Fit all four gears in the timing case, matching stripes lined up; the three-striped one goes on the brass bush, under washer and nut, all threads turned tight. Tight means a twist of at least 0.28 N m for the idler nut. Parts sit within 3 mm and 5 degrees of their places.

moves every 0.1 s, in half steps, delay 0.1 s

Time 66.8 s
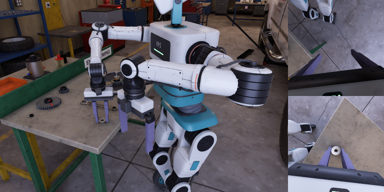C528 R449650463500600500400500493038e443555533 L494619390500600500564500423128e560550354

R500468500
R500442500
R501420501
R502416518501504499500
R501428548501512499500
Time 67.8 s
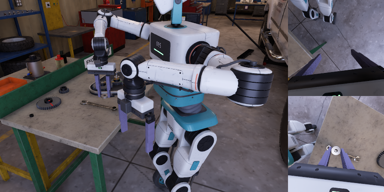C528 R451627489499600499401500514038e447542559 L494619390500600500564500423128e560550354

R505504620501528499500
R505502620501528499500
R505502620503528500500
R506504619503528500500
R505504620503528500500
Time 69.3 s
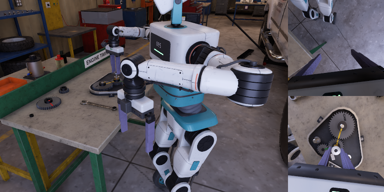C528 R456628568500600500430500571038e509575620 L494619390500600500564500423128e560550354

hold
hold
R499500501
R496502502
hold
R500500500
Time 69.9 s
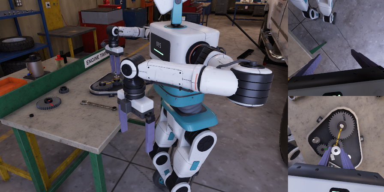C528 R455628568500600500430500571038e509575620 L494619390500600500564500423128e560550354

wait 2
R503504500
R504510498
R503522500
R500534500
R500538500
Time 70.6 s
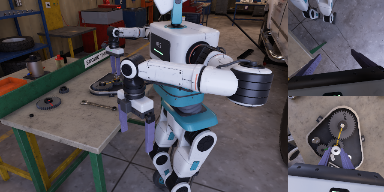C528 R456631568500600500430500571038e509575620 L494619390500600500564500423128e560550354

R501536499
R500520500
hold
hold
R501504501501502499522 L500500500500500500460
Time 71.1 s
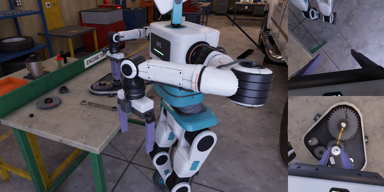C528 R456638568499600500430500571038e510574620 L494619390500600500564500423128e560550354

L500500500500500500460
L500500500500500500460
L499500501500500500460
L499500501500500500470
hold
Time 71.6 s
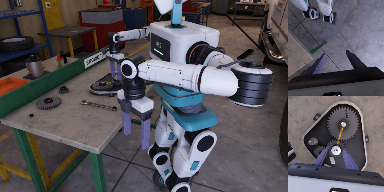C528 R456638568500600500430500572060e510574620 L494619390500600500564500423076e560550354

hold
hold
R499494499 L498500496500498500500
R499474499e500510500 L492502479500492500500
R502452504 L485504455500486500500
R515438525500512500500 L474506429500478500500
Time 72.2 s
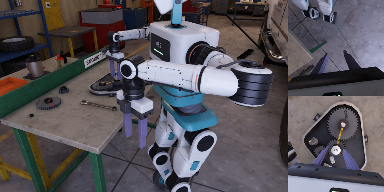C528 R456636568500600500430500572060e510575620 L493619388500600500566500425064e560550354

R527438550500524500500e548500504 L465508409500470500500
R542456575499536499500e587484508 L462508401499468501500
R551478595500544497500e612474504 L462508398499468501500
R554486603501548499500e619460494 L460508396499468501500e473494502
R554486600501548499500e614442484 L460508396499468501500e463490504
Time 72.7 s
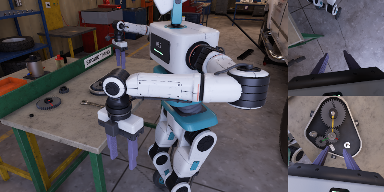C528 R464623584500600499451501587060e528574620 L484621364500600501584500445064e558551354

R552486599501548499500e600448479 L460510396499468501500
R548486595503544500500 L460510396497466500500
R537488574501534501500 L459508401497468500500
R527494550500524500500 L461508408499470501500
R512498525501512499500 L470508427499476501500
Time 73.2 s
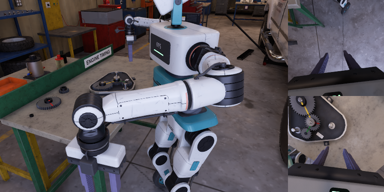C528 R478619609499600500491500600060e552564614 L473624336501600501596500474064e545551356

R504500507 L479504450497484500500
L488500475
L496500493
hold
R499500499 L497500500499500501500
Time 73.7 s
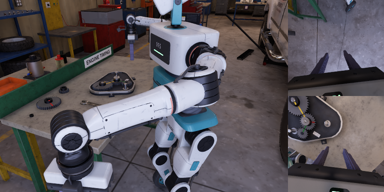C528 R480618613500600500496500600060e554564613 L468625324501600500599499486064e534553359

hold
hold
B500500499
B500500494
B500500486
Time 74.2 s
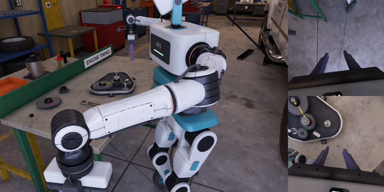C528 R480618613500600500496500600060e554564613 L468625325500600500599500486064e534553359

B500500478
R501500501 B500500471
L499500501 B500500464
B500500458
R501500501500502500500 L499500501 B500500452
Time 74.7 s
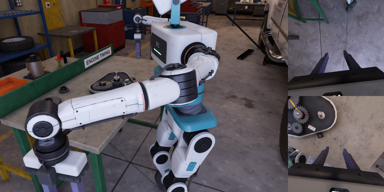C528 R494618620500600500507500600060e565564613 L450625335500600500597500475064e522553361

B500500446
B500500441
B500500436
L499500501 B500500431
B500500427
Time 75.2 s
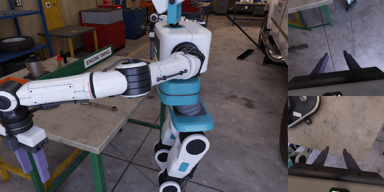C528 R524618630500600500530500595060e591564607 L417625362500600500589500454064e495553371

B500500425
B500500422
B500500420
B500500419
B500500418
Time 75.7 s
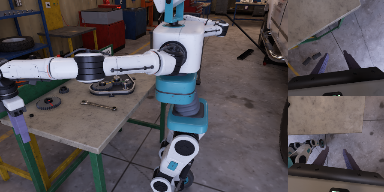C528 R567618632500600500557500582060e623564591 L385625408500600500571500430064e462553394

B500500418
B500500419
B500500421
B500500423
B500500425
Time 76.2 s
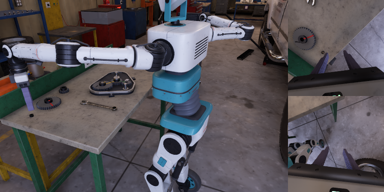C528 R609618621500600500580500560060e651564564 L367625464500600500546500411064e436553427

B500500428
B500500433
B500500438
B500500442
B500500447
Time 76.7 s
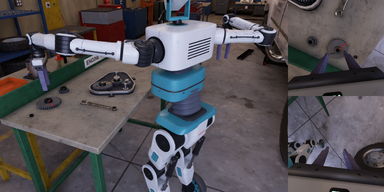C528 R641618602500600500593500538060e666564535 L367625514500600500522500402064e423553461

L499500499 B500500453
B500500460
B500500467
R499500501 B500500473
L499500499 B500500480
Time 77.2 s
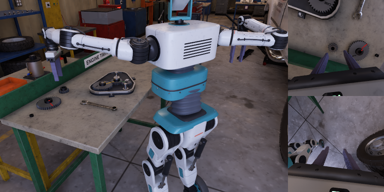C528 R657618586500600500597500522060e672564515 L372625543500600500506500400064e419553483

B500500488
R499500501 L500500497 B500500495
hold
hold
hold
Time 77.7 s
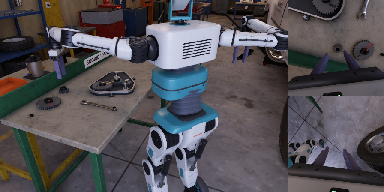C528 R660618583500600500598500519060e673564510 L374625548500600500502500400064e419553488

hold
L498526493
L498554487
L500572486
L498574490
L500564494
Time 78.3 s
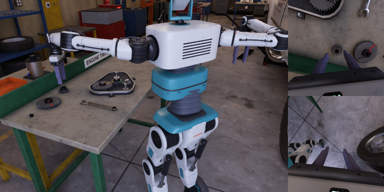C528 R660618583500600500598500519060e673564510 L374635546500600500502500400064e418557487

L501548499
L500526500
hold
hold
hold
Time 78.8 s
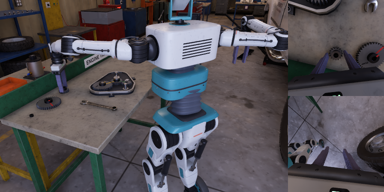C528 R660618583500600500598500519060e673564510 L374646545500600500503500400064e418561487

L500500500500500500460
L500500500500500500460
L500500500500500500460
hold
L500500500500500500460
L500500500500500500460
hold
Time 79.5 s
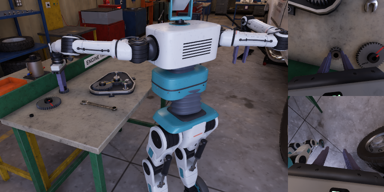C528 R660618583500600500598500519060e673564510 L374646545500600500503500400039e418561487

hold
L500488500
L500468500
L501440501
L510416501500504500500
L535420500500516500500
L576448501500532500500e497468453
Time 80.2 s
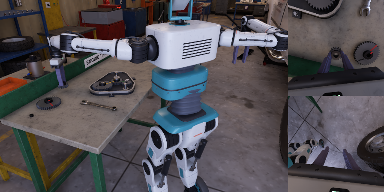C528 R660618583500600500598500519060e673564510 L374634546500600500501500400039e418557485

L603476501500544500500
L615492501499550499500
L619498502500552497500
L622500502500552497500
L620500501499552499500
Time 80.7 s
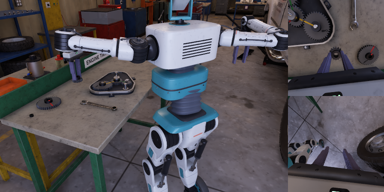C528 R660618583500600500598500519060e673564510 L401627545499600500461500408039e417552472

L619500502499552499500e501492499
L620500504500552497500e502488507
L622500502500552497500e500492517
L620500501499554499500e501490531
L619500502499554499500e503484541
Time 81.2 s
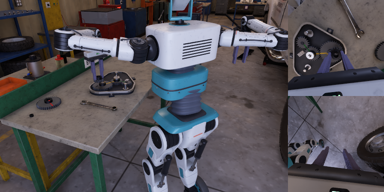C528 R660618583500600500598500519060e673564510 L434628545499600500422500437039e418551473

L620500504500552497500
L616500502500550497500
L600500501501542499500
L576500501501532499500
L547500500499520499500
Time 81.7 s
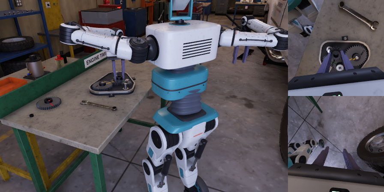C528 R660618583500600500598500519060e673564510 L465628545499600500402499480039e420547487

hold
hold
hold
L500498500
L501508501
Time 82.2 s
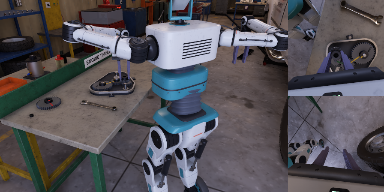C528 R660618583500600500598500519060e673564510 L471628545500600500401500489039e421547491

L503526503503504500500e502508507
L503538503e502510510
L501540501500502500500
L501538501
L500536500
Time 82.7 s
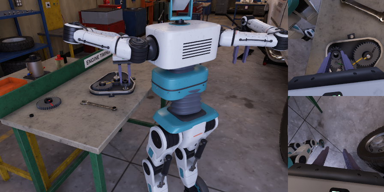C528 R660618583500600500598500519060e673564510 L471636546500600501400500491039e421549493

L500524500
L500510500
hold
hold
L501504499500500500529
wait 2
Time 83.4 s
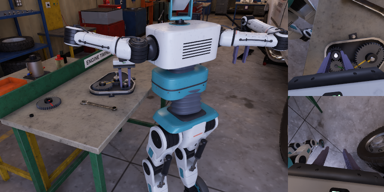C528 R660618583500600500598500519060e673564510 L471641546500600501400500491039e421552494

hold
hold
hold
L500486500
L500462500
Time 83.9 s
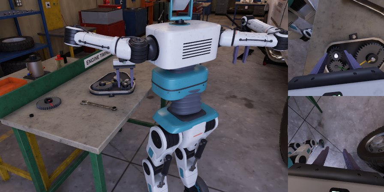C528 R660618583500600500598500519060e673564510 L472642545500600501400500491068e421552495

L490438496500496500500
L474424489500488500500
L448438479500472500500e493478435
L417472468499456499500e489500413
L394498460499446499500e490522400
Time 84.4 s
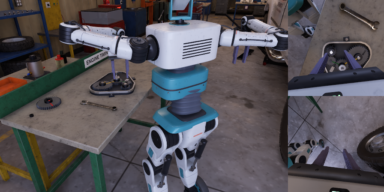C528 R660618583500600500598500519060e673564510 L463626542500600501403500476068e419547485

L388508458500442500500e496530402
L390508456499442501500e502528414
L390508459499442501500e506526423
L390508459499442501500
L388508458499442501500
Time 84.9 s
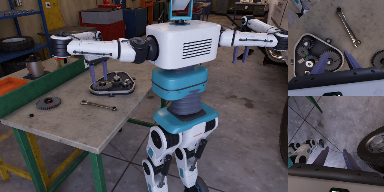C528 R660618583500600500598500519060e673564510 L433628531501600501430501428068e418554459

L388508458499442501500
L390506456499442501500
L391506458500444503500
L390508459500444503500
L390508459499442501500
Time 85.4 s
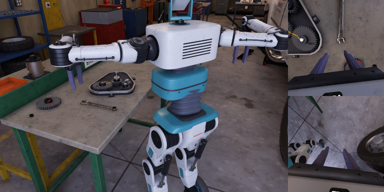C528 R660618583500600500598500519060e673564510 L402630520500600501479501402068e421560447

L390508459500442500500
L391506461501444501500e496492516
L394506460500446503500
L409504469500454503500
L433506478499464501500
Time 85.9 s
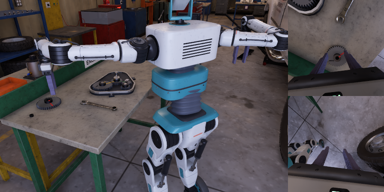C528 R660618583500600500598500519060e673564510 L372632509501600501532500405068e420559450

L459502488499478501500
L482500496500492503500
hold
hold
hold
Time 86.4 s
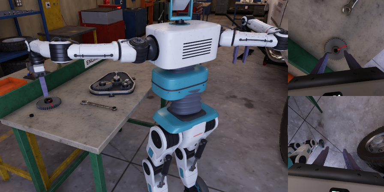C528 R660618583500600500598500519060e673564510 L365632506500600501545501411068e419558454

L500518503
L502536504497500500500
L503546503
L503548503
L501542501
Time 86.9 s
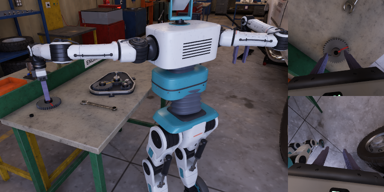C528 R660618583500600500598500519060e673564510 L365640507500600499545499411068e419560456

L499532501
L500518500
hold
hold
hold
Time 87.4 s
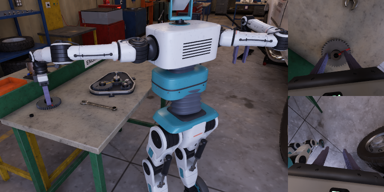C528 R660618583500600500598500519060e673564510 L365646507500600500545500411068e418561457

L499500501500502500460
L499500501500502500460
L500500500500500500460
hold
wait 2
L500500500500500500460
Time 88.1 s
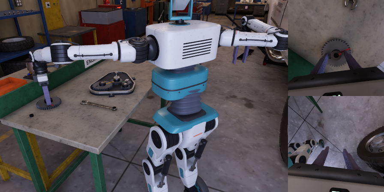C528 R660618583500600500598500519060e673564510 L365646507500600500545500410058e418561457

L499500501500500500460
L500498500500500500490
L500484500500500500490
L500466500500500500490
L500432503501500501500
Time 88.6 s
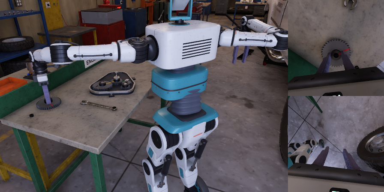C528 R660618583501600500598499519060e673564510 L365646506500600499545499411043e418561456

L503406508
L513390518501502501500e504476493
L529402530500506500500e503474500
L552436555501510501500e500480506
L573472574501514501500e496488516
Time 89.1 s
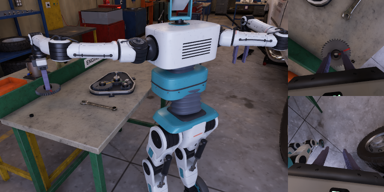C528 R660618583501600500598499519060e673564510 L369624511500600499542499409043e419557455

L582486585500516500500e496488524
L583490584501516499500e495486531
L583490584501516499500e494486541
L583490581500516500500e496484545
L583488584500518500500e497482552
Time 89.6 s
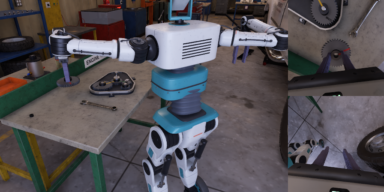C528 R660618583501600500598499519060e673564510 L392624533500600499528499404043e418554462

L582488583500518500500e499482559
L582488583501516499500e502482565
L583490581501516499500e505486571
L583490581501516501500e509484575
L581490580501516501500e513486576
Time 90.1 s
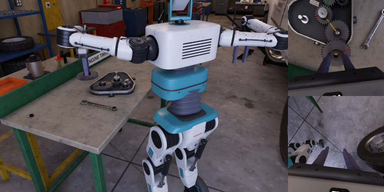C528 R660618583501600500598499519060e673564510 L414624556500600499512499401043e418550480

L580488581501516499500e519488582
L580490581501516499500e525490584
L580490581501516501500e532490585
L581490580501516501500e538494585
L579488577501514501500e542496581
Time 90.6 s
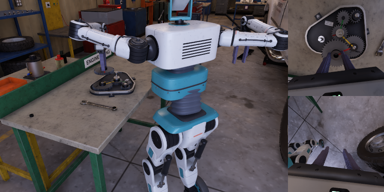C528 R660618583501600500598499519060e673564510 L437625578500600499497499400043e425547503

L571490570500514500500e544496572
L554488554501512499500e535500553
L536490537503508500500e525502535
L515488517e513496518
Le503494503
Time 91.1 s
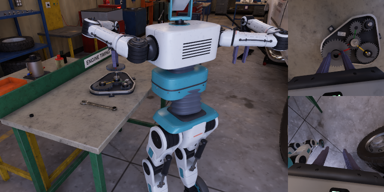C528 R660618583500600500598500519060e673564510 L452625594500600500486500401043e435548521

hold
hold
L501488499
hold
L500500500
L499520501
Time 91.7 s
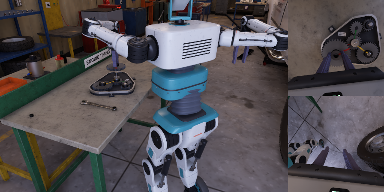C528 R660618583500600500598500519060e673564510 L452625594500600500486500401043e436548521

L500534500
L501532499
L503526500
L503524500
L501526499
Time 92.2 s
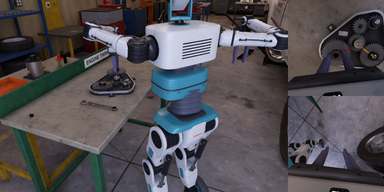C528 R660618583500600500598500519060e673564510 L452635594500600500486500401043e435553522

L501522499
L501512499
hold
hold
hold
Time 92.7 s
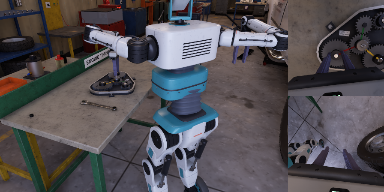C528 R660618583500600500598500519060e673564510 L452641594500600500486500401043e436556523

L501502499500500500522
hold
hold
hold
hold
L499502499
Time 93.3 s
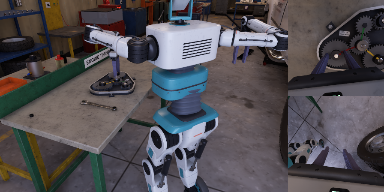C528 R660618583500600500598500519060e673564510 L452641594499600500486500401065e436556523

L499488499
L499464499e500474494
L496438493500496500500
L487422482500490500500
L468434458500478500500
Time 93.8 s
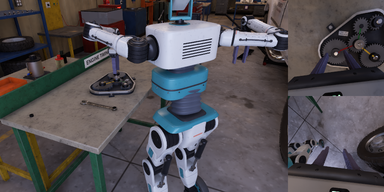C528 R660618583500600500598500519060e673564510 L452634593499600500488500401065e435552522

L444468431500464500500
L431494413499454499500
L425504407499450499500
L425504407500450500500e463498405
L428506407500452500500e470502403
